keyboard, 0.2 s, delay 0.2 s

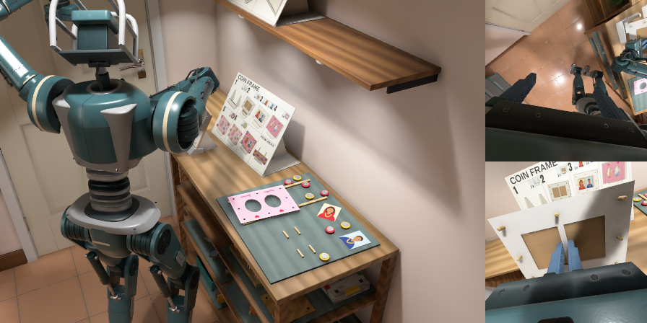R -217 902 1679, 82 43 39, 40 6 -91, 9. L -635 556 1644, 0 100 0, 95 0 -30, 110. Base. Camera 1879, -1 55 83, 100 1 0

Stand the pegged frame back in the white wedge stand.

R> a2 f3 w10 k1 q1 l3 x9
